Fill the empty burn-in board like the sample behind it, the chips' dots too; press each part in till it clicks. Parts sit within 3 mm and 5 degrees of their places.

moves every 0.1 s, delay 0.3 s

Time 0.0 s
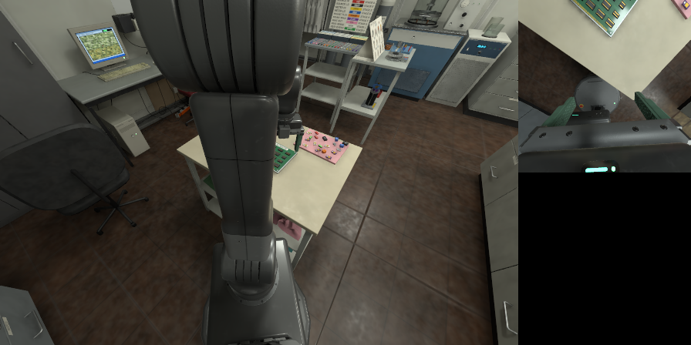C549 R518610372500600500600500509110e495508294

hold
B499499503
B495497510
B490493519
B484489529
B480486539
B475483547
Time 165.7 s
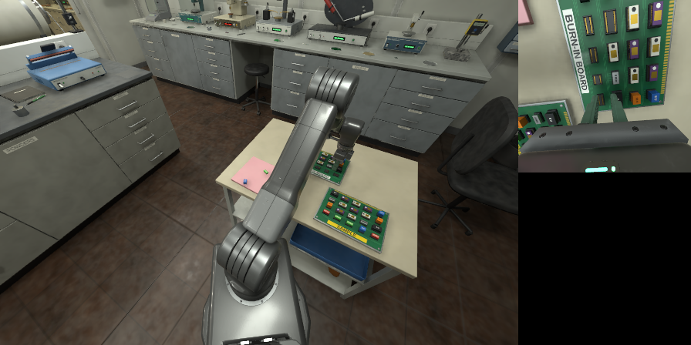C549 R593671408500600500558500581022e543553361

R437500476500510500500
R437499476500510501500
R438499476500510501500
R438500476500510501500
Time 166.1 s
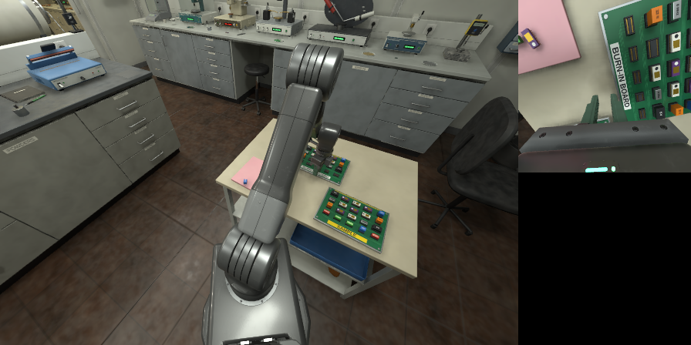C549 R566671399501600500569499572022e529540357

R437500476500509500500
R438499476499509500500
R444500478499509501500
R452503481500508501500
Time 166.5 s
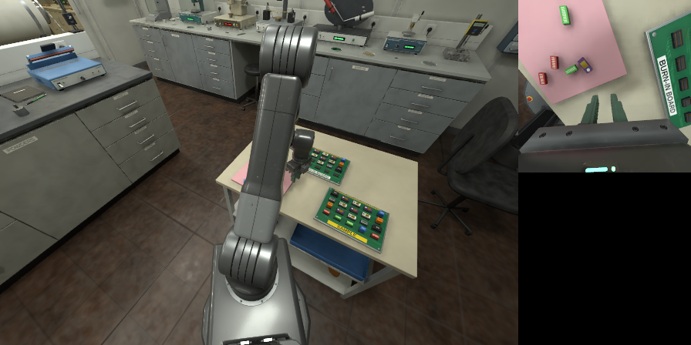C549 R539671389500600501579499561022e514532353

R464505486500505501500
R475507490500503501500
R486507494500502500500
R493506497500501500500
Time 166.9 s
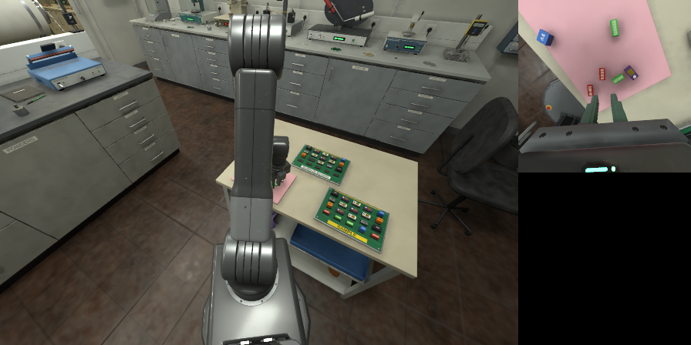C549 R517672380501600500586499551022e500527350

hold
R500501500
hold
hold
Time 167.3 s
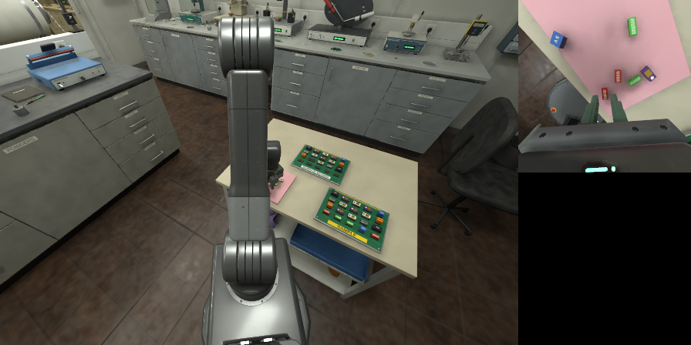C549 R511675378500600500587500549022e495529351

hold
hold
hold
R501500499
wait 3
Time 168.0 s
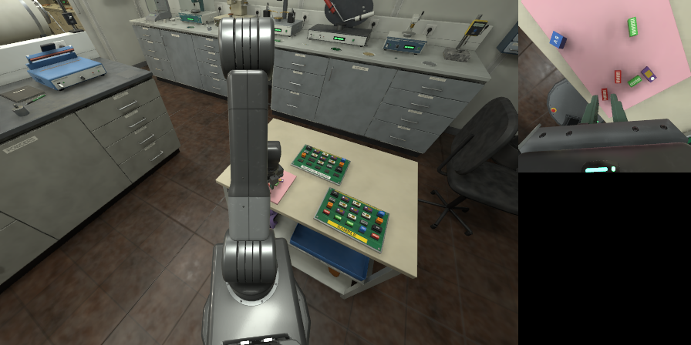C549 R511675378500600500587500549022e495529352

R499506499
R499512499500501500500
R500513500
R500509500
R500505499
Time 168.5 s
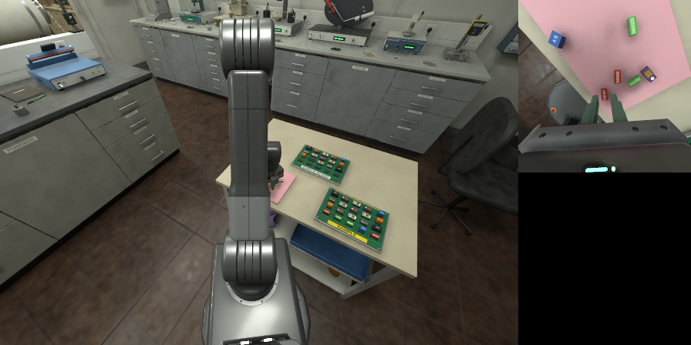C549 R511676378500600500587500549022e495530353

hold
hold
R500499499500500500478
hold
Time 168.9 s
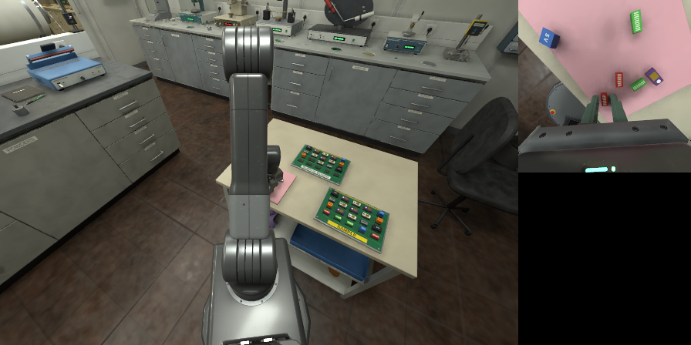C549 R511680378500600500588500548022e495533357

hold
hold
hold
hold
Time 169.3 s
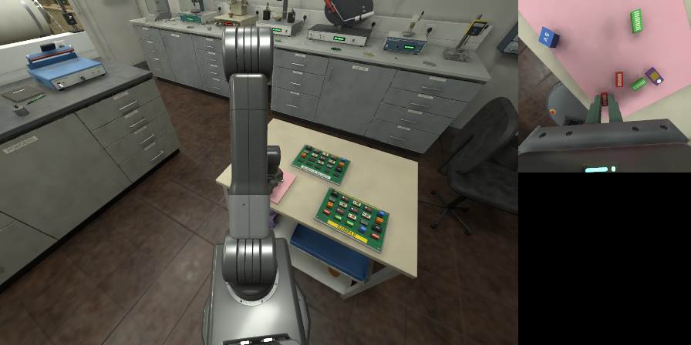C549 R511680378500600500588500548011e495533357

R500494499
R500487499
R501483501500499500500
R504482504500498500500
R510484512500497500500
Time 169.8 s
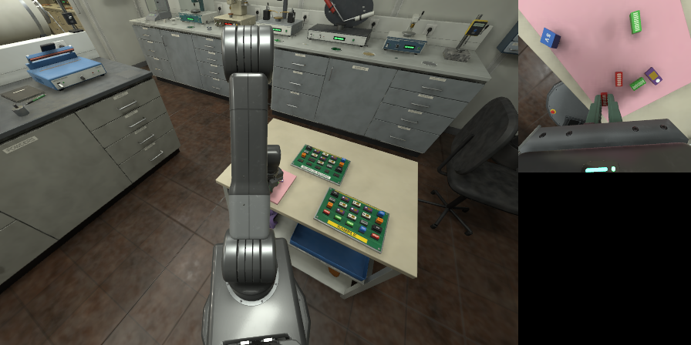C549 R511679378500600500588500548011e495532356

R518488520500495500500
R527492530500492500500
R533495538500489500500
R536498541501489500500
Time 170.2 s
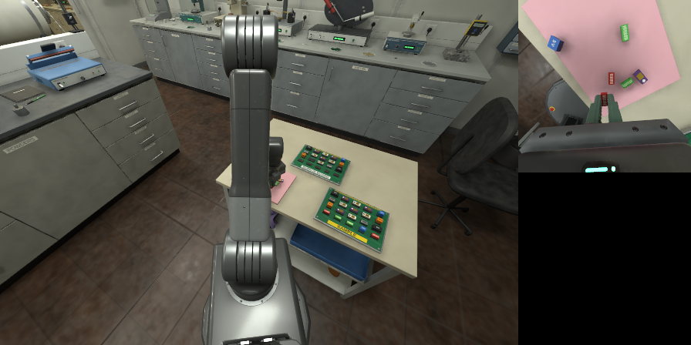C549 R514672382500600500586500551011e496528351

R536499541501489500500
R536499541501488499500
R536499541500488499500
R536500541500489500500
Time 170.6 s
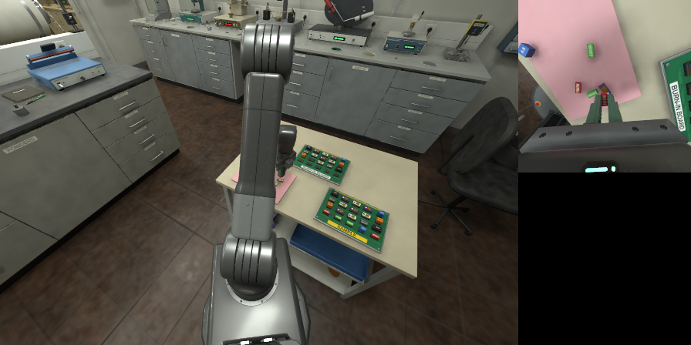C549 R529670398499600500577501564011e504532355

R535500540501489500500
R531500536501490499500
R527501531501492499500
R520502523501494500500
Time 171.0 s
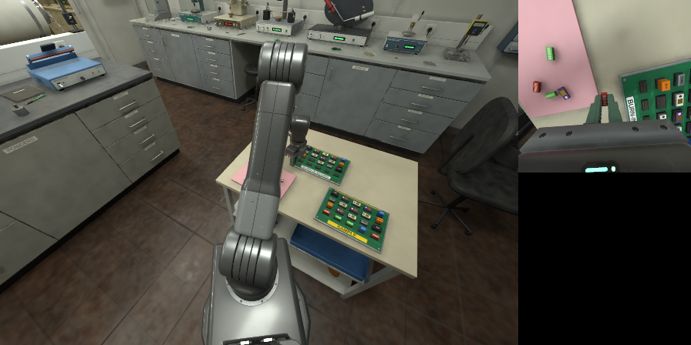C549 R544670416499600499564501576011e513540363

R514503516500495500500
R507504509
R503503504
R501501500501500500500
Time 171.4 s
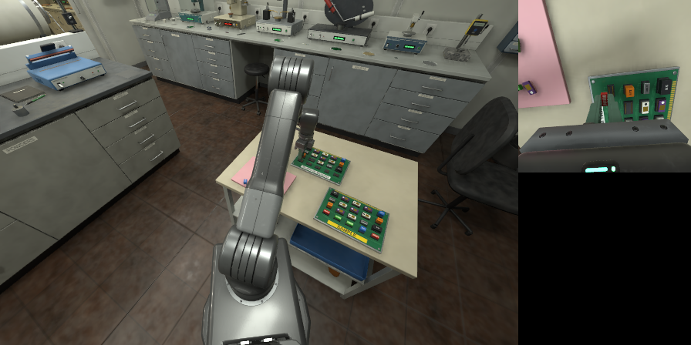C549 R555671428499600500555500583011e519550369

R500500499
hold
hold
hold
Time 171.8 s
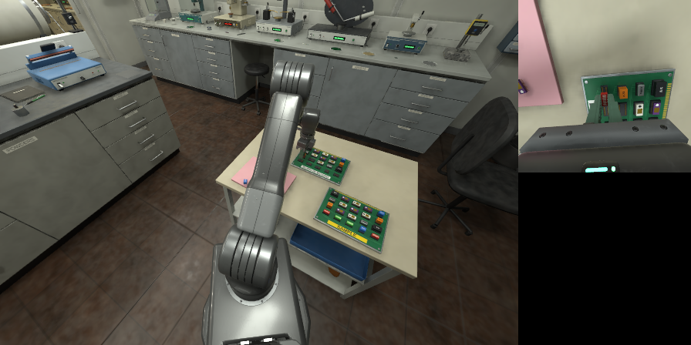C549 R557673430500600500554500584011e521553371

hold
R498498499
hold
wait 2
R500505499
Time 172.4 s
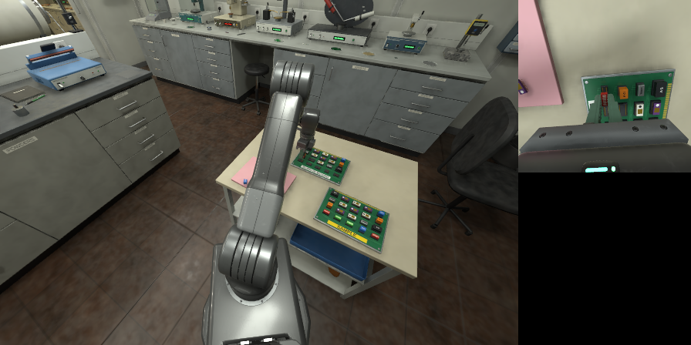C549 R557673430500600500554500584011e521552371

R500510499
R500511500
R499508500
R499506499
R499505499
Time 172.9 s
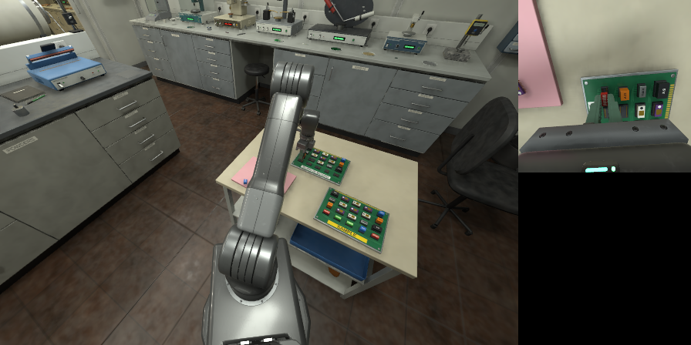C549 R557675430500600500554500584011e521554372

R499507499
R499510499
R499514499
R499518499
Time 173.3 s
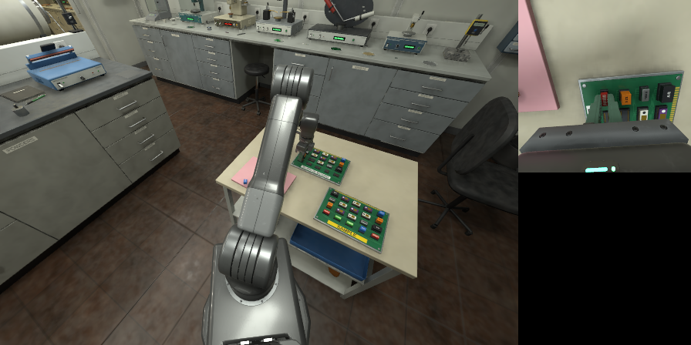C549 R557678431500600500554500584011e522556373

R499518499
hold
hold
R499509498
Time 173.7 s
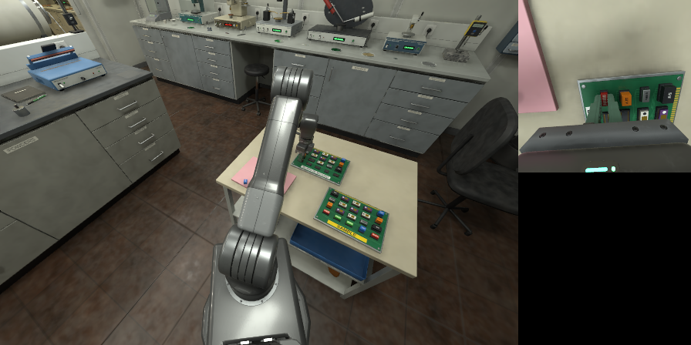C548 R557679432500600501554499584011e522557375

R499501498499500500510
R499499498499500500507
hold
hold
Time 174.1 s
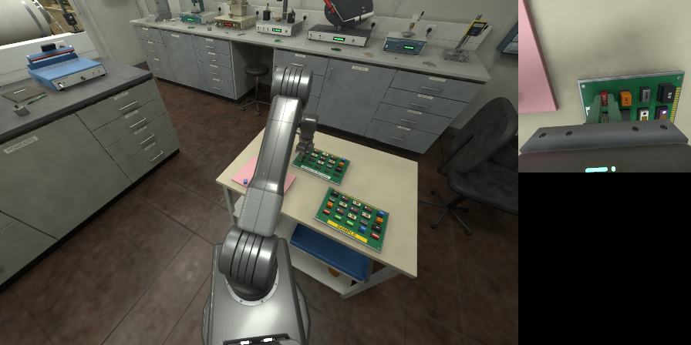C549 R557679431500600501554500584011e522556374

R500498499
hold
hold
hold
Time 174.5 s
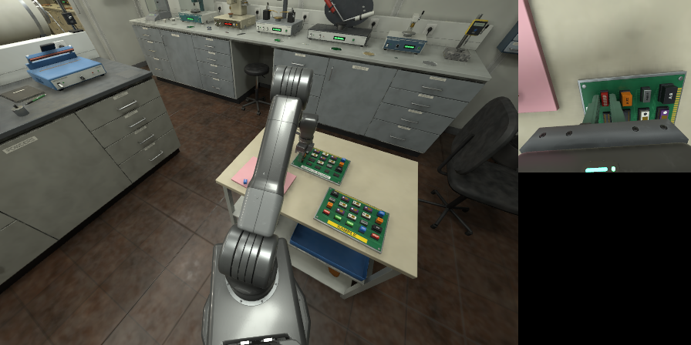C549 R557679430500600500554500584018e521556373

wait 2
R499494499
R499490499
R498486498501502500500
R495486495500505500504
R489487488500512500500
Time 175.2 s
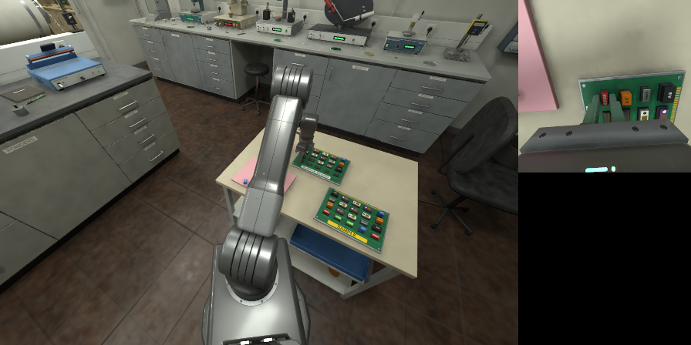C549 R557678430500600500554500584018e521556373

R483490481500520500500
R475493471500530500500
R468496464500538500500
R466497461500541500500
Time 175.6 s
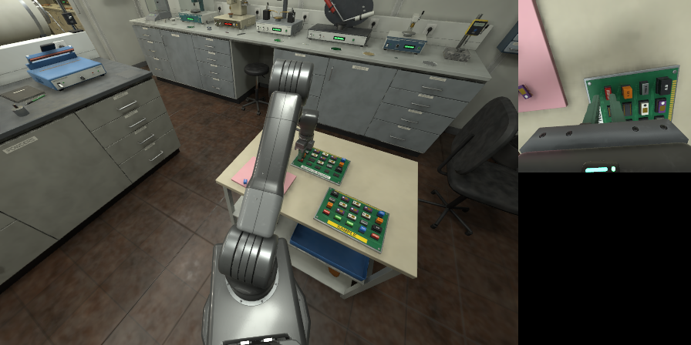C549 R554673428500600500561500579018e520551370

R466499461500541500500
R466500461500542500500
R466500461500541500500
R469501464500537501500
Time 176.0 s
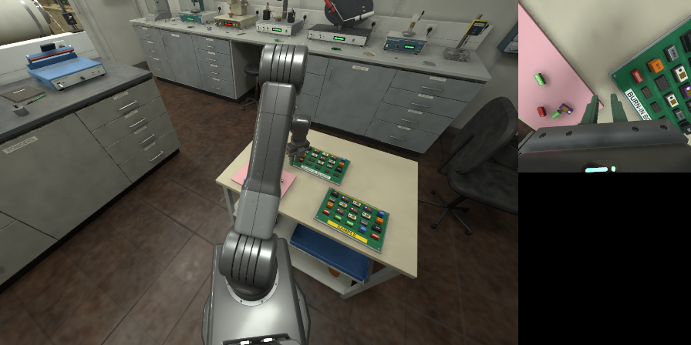C549 R542671414500600500593500538022e513540363

R474502470500532501500
R481505478499525500500
R487507484499517500500
R492507490500510501500
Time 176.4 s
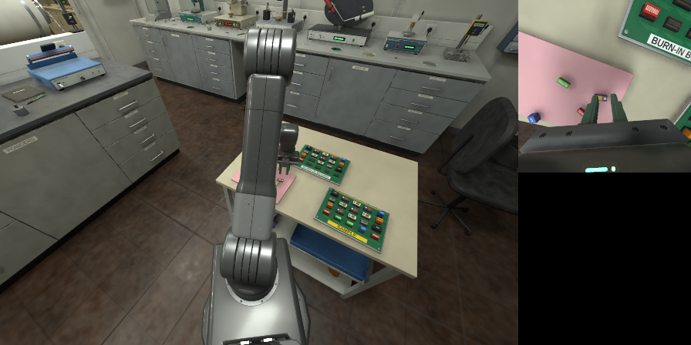C549 R528671398500600501598500480022e505533356

R496506495500505501500
R498503498
hold
R500499499
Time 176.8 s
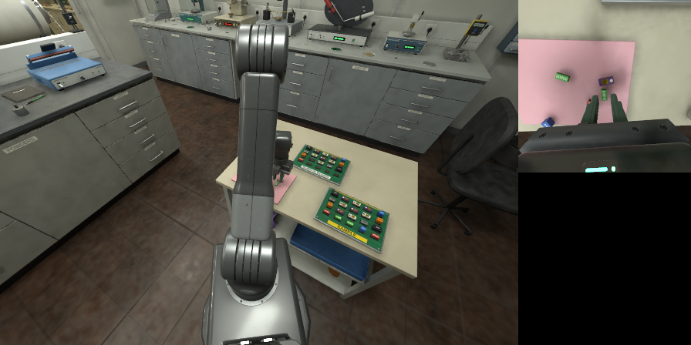C549 R522674391500600500588500453022e502532355

hold
hold
hold
hold
R500500499
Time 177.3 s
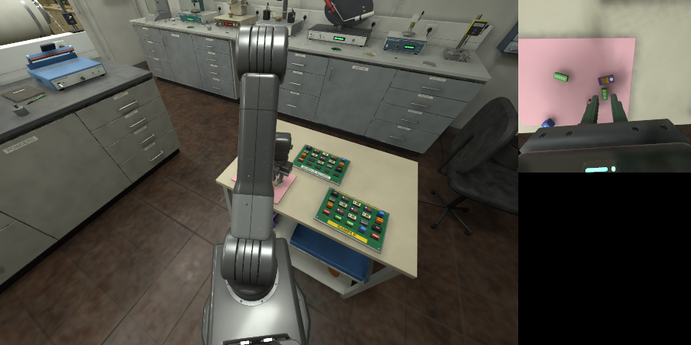C549 R522675391500600500588500452022e502532356

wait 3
R500506499
R500512499
R500512500
R500509499
R500505499
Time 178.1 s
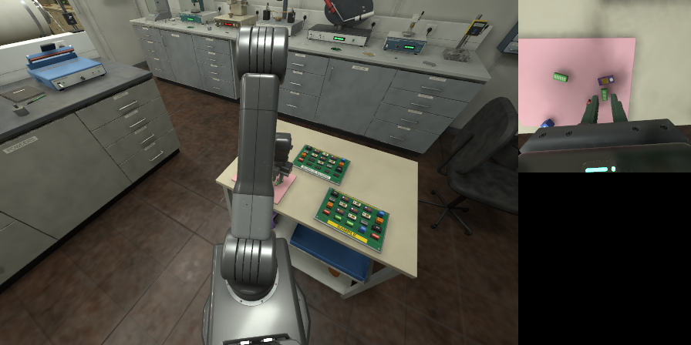C549 R522676391500600500588500452022e502533357

hold
hold
R499499499501500499478
hold
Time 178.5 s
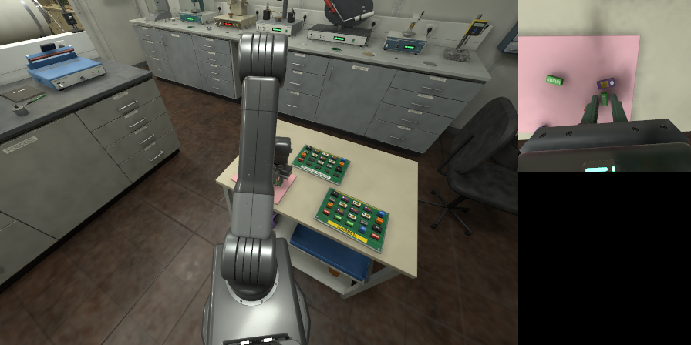C549 R522680390500600500588500452022e502536360

R499499499500500500500
hold
hold
hold
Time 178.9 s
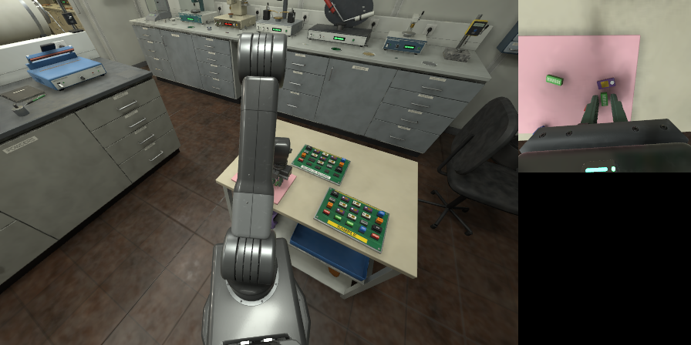C549 R522680390500600501588500452022e502536360

hold
hold
R500494500
R500487500
R502482500500502500500
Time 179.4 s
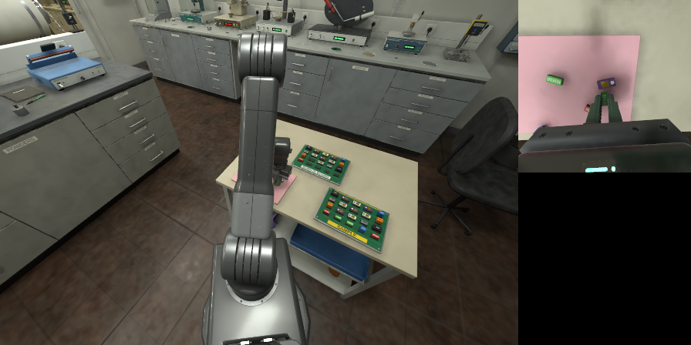C549 R522680390500600500588500452011e502536360

R505482503500505500500
R512484509500513500500
R521487515500522500500
R532492523500533500500
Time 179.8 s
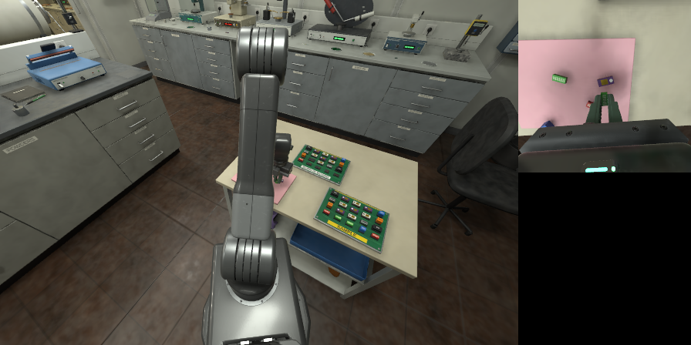C549 R522675391500600500587500450011e502533357

R540495529500541500500
R543498531500544500500
R543499531500545500500
R543499532501545499500
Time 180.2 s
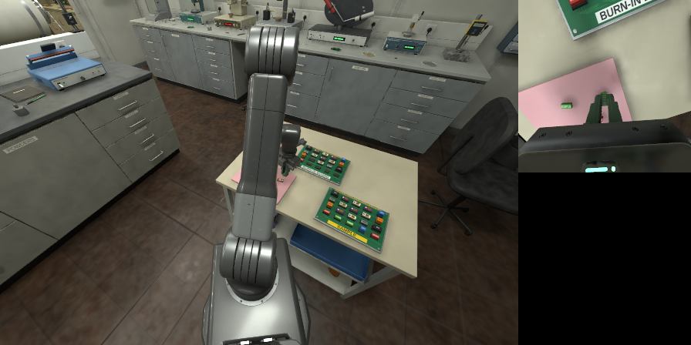C549 R533670399500600500561500421011e507533356

R542499531501545499500
R538500528500541499500
R532501524500535500500
R524503518501526500500
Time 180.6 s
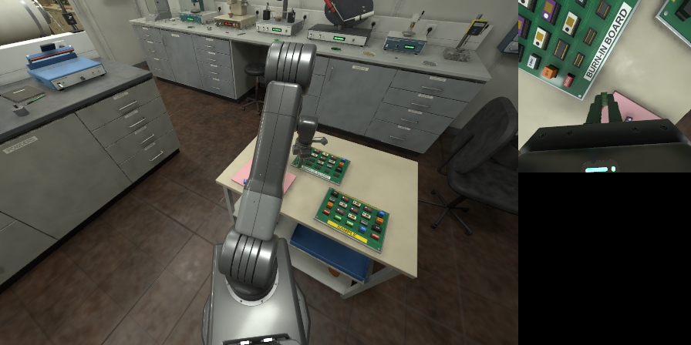C549 R552670413500600500498500400011e517540361

R516504512501518499500
R509503507501510499500
R504502503500505500500
R501501500500502500500
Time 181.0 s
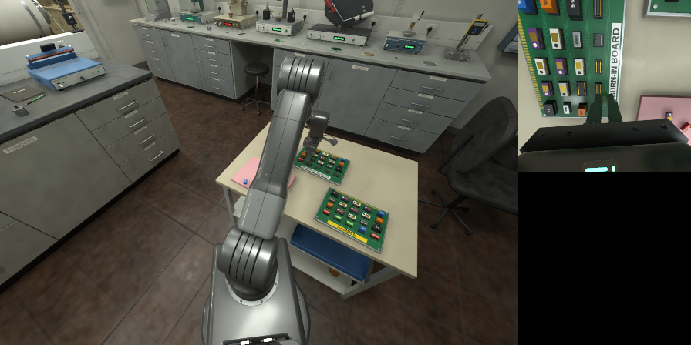C549 R565671423500600500453500412011e525549366

hold
hold
hold
hold
